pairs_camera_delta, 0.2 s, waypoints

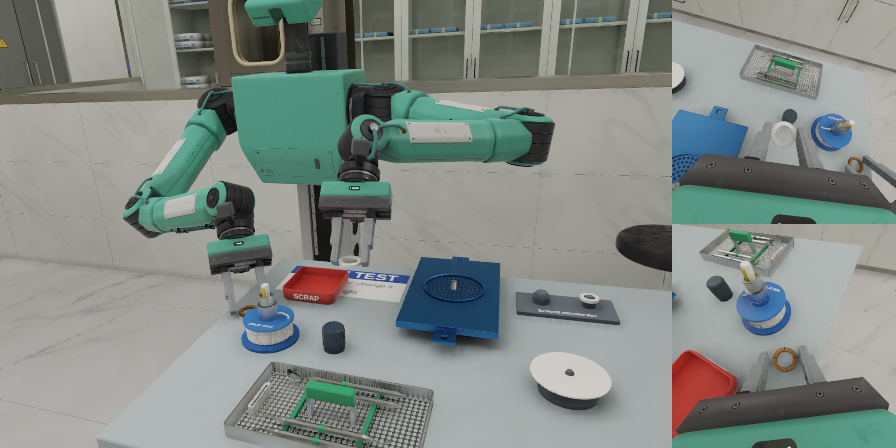R -153 139 845, 24 87 -42, -96 14 -25, 43. L 22 51 746, -11 92 -38, -97 -2 23, 35. Base. Camera 419, -5 -94 -33

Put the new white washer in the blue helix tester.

R: position x=-1 y=+1 z=+0 rotation rx=+0.1 ry=-0.1 rz=+0.5 grip=-1 | L: position x=-57 y=+5 z=-6 rotation rx=-0.4 ry=-1.9 rz=-0.4 grip=-3 | base forward=+0 left=+1 turn_left=+0.0
